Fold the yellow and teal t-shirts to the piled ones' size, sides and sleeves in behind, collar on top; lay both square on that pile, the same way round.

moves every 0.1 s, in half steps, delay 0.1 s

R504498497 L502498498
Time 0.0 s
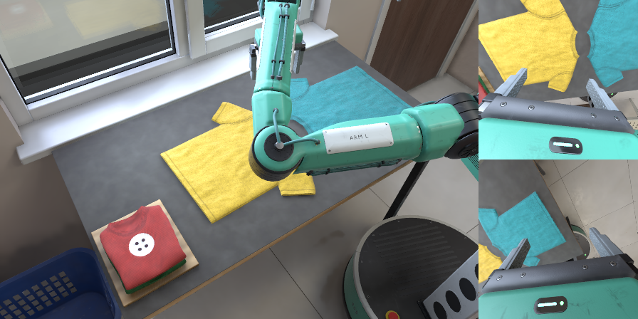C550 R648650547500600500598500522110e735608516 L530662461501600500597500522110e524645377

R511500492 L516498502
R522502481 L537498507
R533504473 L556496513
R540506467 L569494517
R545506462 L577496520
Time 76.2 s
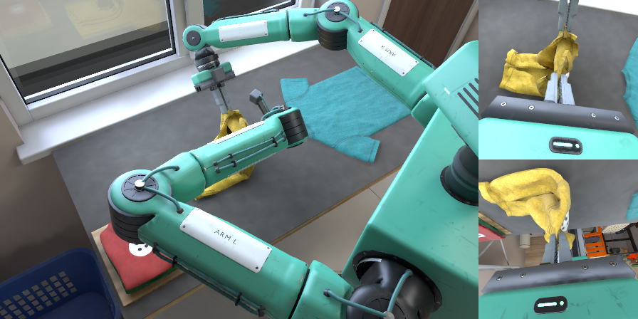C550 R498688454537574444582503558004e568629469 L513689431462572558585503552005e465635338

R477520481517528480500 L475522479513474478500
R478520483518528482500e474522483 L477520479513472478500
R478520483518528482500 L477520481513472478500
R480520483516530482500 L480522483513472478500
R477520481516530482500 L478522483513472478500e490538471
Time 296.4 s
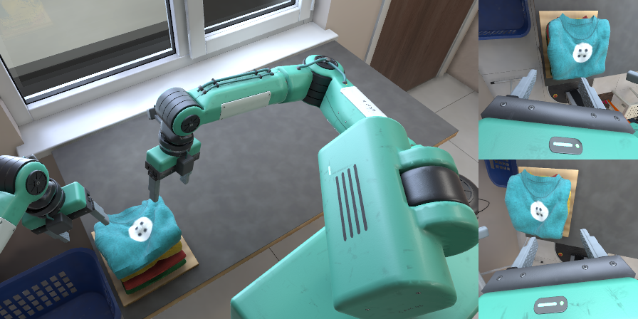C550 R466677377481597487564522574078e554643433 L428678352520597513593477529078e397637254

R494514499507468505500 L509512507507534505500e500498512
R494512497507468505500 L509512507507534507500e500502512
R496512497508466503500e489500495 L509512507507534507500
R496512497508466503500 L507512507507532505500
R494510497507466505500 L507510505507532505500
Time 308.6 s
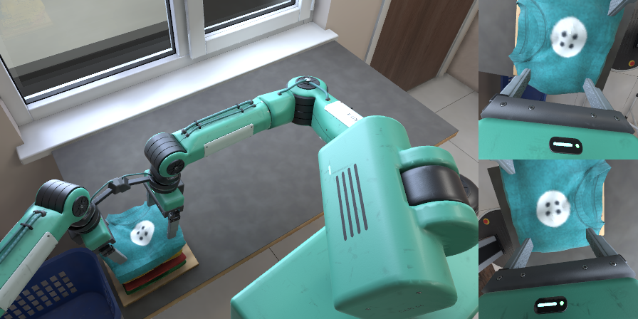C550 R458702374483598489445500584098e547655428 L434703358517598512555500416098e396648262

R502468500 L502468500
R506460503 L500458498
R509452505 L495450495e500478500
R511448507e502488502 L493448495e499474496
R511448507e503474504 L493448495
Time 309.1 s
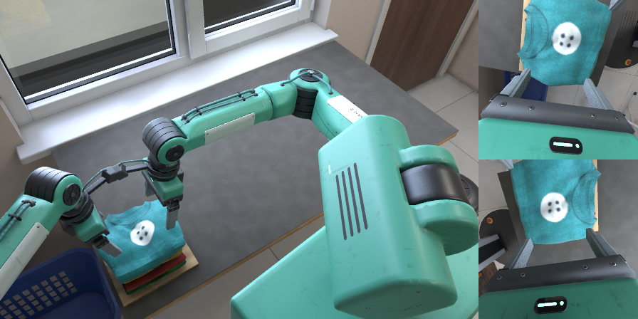C550 R459692375483598489445500584098e547650429 L433692357517598512555500416098e396644262

R511450507e505464505 L493448495
R511446507 L491448495
R513446506 L493446495
R513448506 L495448493
R511448507 L493446495e500478498
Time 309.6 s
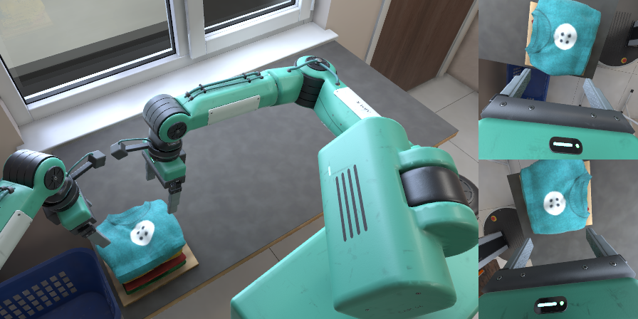C550 R462678376483598489445500584098e549642430 L431679356517598512555500416098e396639260

R509452505 L493452495e502478502
R506470503 L497470496
L500490498
R502494500
hold
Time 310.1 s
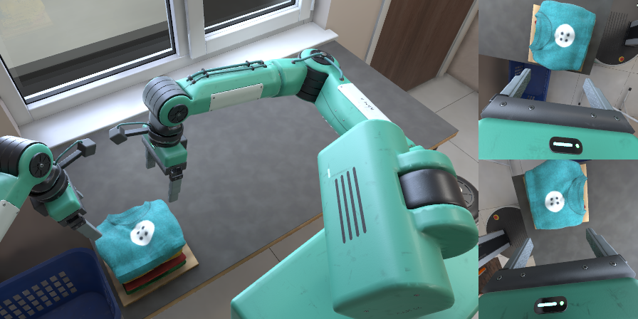C550 R463670377483598489445500584098e550638430 L429671355517598512555500416098e396635260

L504498499
hold
R512492498 L505490491
R529478492 L507478479
R541468489 L508468469
R545466488 L509464464
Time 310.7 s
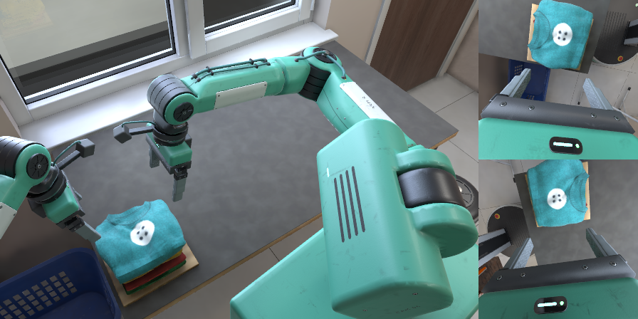C550 R466667376483598489445500584098e551637431 L429668352517598512555500416098e397635258

R545466488 L507466463
R545466488 L507466465
R545466488 L507466465
R545466488 L510466466
R545466488 L509466464
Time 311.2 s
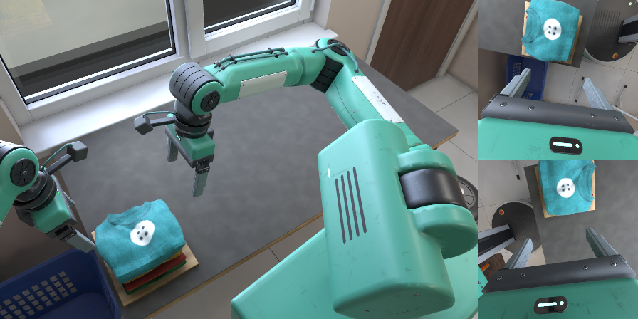C550 R478659373482598489445500584098e557633434 L431659343517598512555500416098e397633251

R545466488 L509466464
R535474489 L509472473
R518486496 L504486487
R506496499
hold
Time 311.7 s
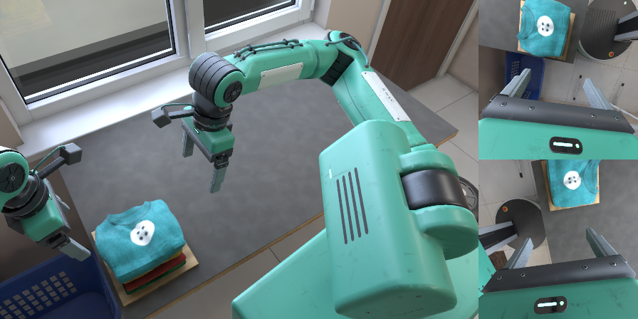C550 R486653371482598489445500584098e562629435 L432653336517598512555500416098e398631246

hold
hold
hold
hold
hold
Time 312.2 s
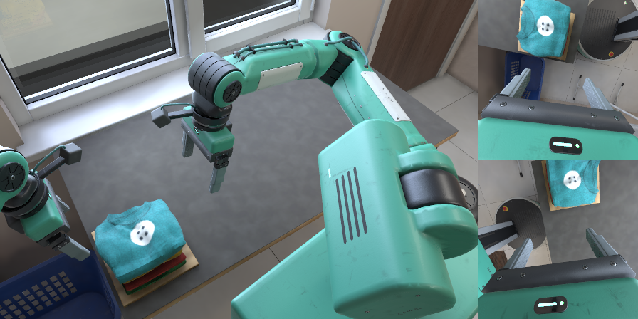C550 R486653371483598489445500584098e562629435 L432653336517598512555500416098e398631246

hold
hold
hold
hold
hold
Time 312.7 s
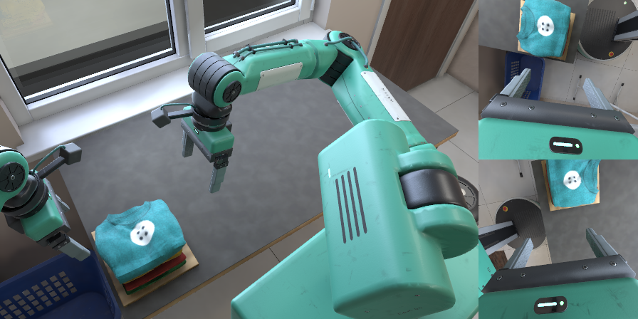C550 R486653371483598489445500584098e562629435 L432653336517598512555500416098e398631246

done
